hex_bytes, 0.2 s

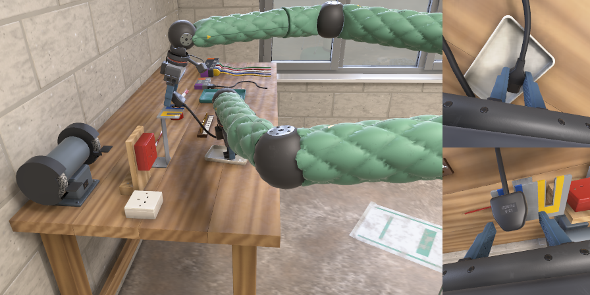R -183 416 1142, -28 96 3, -9 0 -100, 72. L 12 616 1121, 5 98 20, 18 19 -97, 24. Camera 647, -2 47 88, 100 4 0

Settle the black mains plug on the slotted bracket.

79E7E86FC80090882E5758037FD801800800801FFF
